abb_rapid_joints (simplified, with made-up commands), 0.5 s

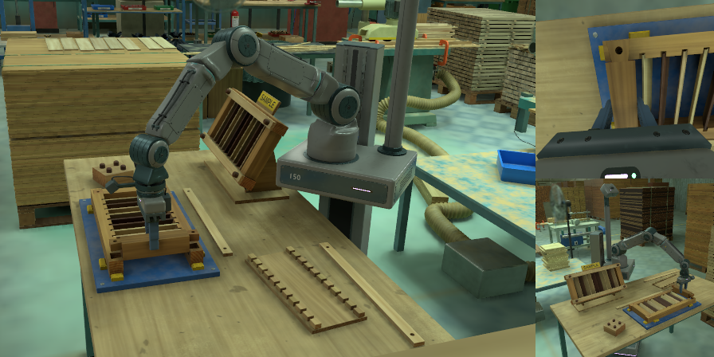R joints 33 58 16 77 -18 48 33, 627 -246 87, 0 1 -100, -71 -71 -1, 39. Torso joints 613. Base. Camera 1730 534 754, -86 -38 -35, -42 91 4
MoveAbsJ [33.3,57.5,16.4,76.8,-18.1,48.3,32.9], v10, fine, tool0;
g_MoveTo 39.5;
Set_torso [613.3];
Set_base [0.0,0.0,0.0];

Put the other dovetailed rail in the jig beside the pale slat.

MoveAbsJ [33.1,58.7,16.1,76.5,-18.3,47.3,32.9], v30, fine, tool0;
g_MoveTo 29.4;
